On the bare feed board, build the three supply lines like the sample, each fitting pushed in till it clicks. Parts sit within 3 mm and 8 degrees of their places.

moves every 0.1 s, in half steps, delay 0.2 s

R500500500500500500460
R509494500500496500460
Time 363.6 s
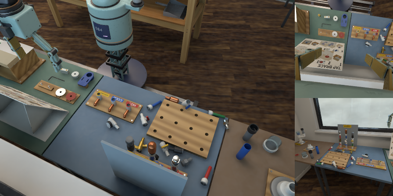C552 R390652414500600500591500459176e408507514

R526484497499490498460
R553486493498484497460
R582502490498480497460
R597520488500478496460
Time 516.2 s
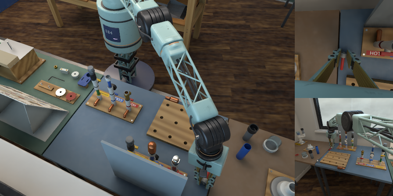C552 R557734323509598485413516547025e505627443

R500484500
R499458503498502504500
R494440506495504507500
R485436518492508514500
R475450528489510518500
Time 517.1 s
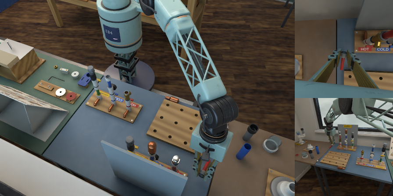C552 R552719328498597476415512552025e508599451

R438442572484518532500
R429442582483520535500
R425442587484522537500
R423444588484522537500
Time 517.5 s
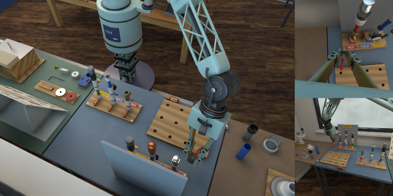C552 R542708341480592465420505560025e511574462

R421446587484522537500
R419446588484522537500
R420448590484524537500
R422450589484524537500
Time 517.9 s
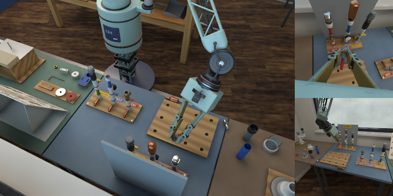C552 R528698358459581458427498568025e514557476

R422452589481524536500
R421454591481526536500
R419456592481526539500
R419460592481526539500
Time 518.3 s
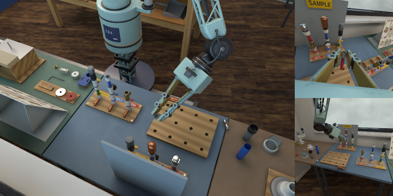C552 R511687377437563455437493578025e518548484

R419464592479526540500
R418468595477528541500
R426478588477528541500
R436490578477528541500
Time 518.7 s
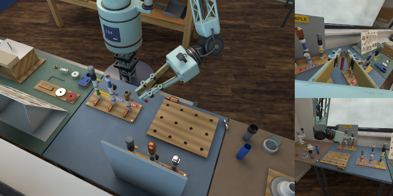C552 R491677400417537458453494588025e522548488

R453506555481526536500
R473520529485520527500
R491524512491512517500
R498520504496506509500
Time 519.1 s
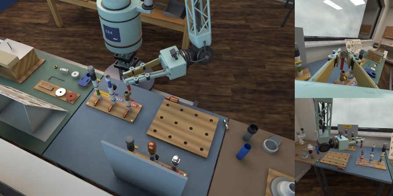C552 R477674416406508468468498595025e527560482

hold
hold
hold
R500500500499498498500
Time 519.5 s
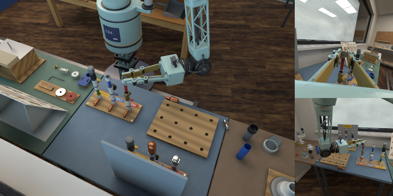C552 R476678417403499474474500597025e530570477

hold
hold
R500504500
R501510502
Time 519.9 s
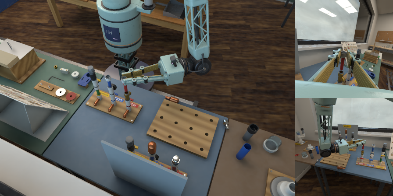C552 R476678417404500473473500596025e530569477

R502516499
R502516499
R500516500
R498518501502500499500
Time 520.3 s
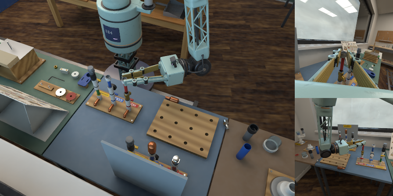C552 R476680418404500473473500596025e530571476

R500520500
R500520500
R500520500
R500518500501500497500
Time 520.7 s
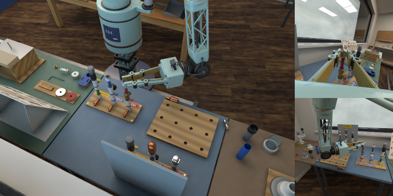C552 R476684417404500473473500596025e531574475

R500516500501500495500
R500520500
R500520500503500494500
hold
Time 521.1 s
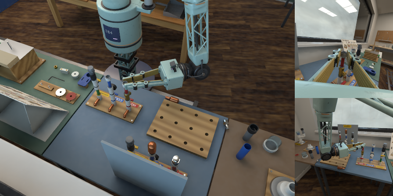C552 R476686418404500474474500596025e532577474

R499520498
hold
R500522500502500492500
hold
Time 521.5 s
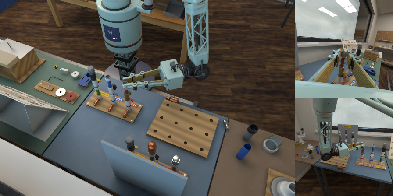C552 R476686418404500474474500596025e532577474

hold
R499518498
R500512500501500495500
R500506500501500497500
R500500500502498499500
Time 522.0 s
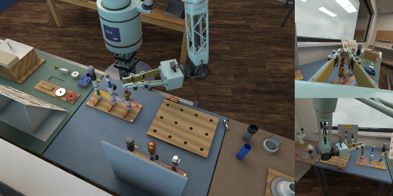C552 R476686418403500474474500597025e532577474

hold
R500498500
hold
hold
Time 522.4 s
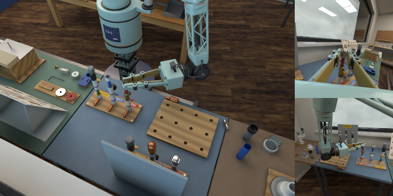C552 R476686417403500474474500597025e532577474

R500500500500500500500
R500500500500500500514
hold
hold
hold
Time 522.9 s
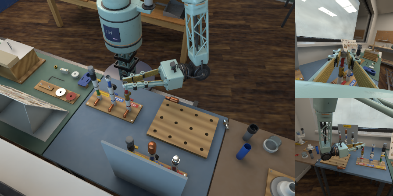C552 R476686417403500474474500597027e532577474

R503502501
R506498503
R515494505
R533486509
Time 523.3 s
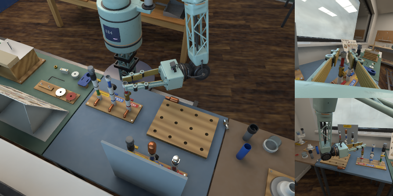C552 R476686418403500474474500597039e532577474

R551480512502498496540
R560472516513492486540
R560468516524486473540
R561478518530482464540
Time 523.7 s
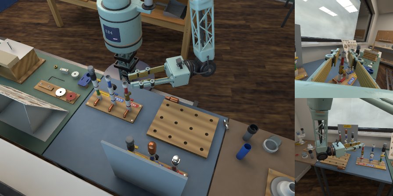C552 R483684419404501473473499596039e535574478

R563498517533480461532
R561512518533478458500
R558522517535478457500
R556528517535480457500
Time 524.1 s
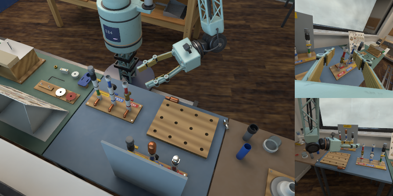C552 R498680423413532463457487589086e534552494

R555536515535480457500
R553542516537478456500
R550546515537478456500
R549552513537478456500
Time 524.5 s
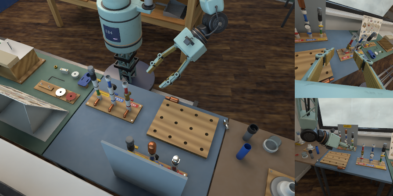C552 R509686427430560462441481578085e526535505

R547558514536480454500
R542560513535480457500
R538560510534480460500
R533560509531482462500
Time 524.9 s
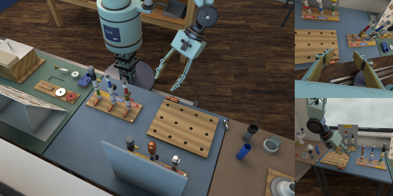C552 R520697431456585471424482562085e515527506

R525558507526486465500
R519556505524488470500
R514554504522490474500
R510550501518490478500
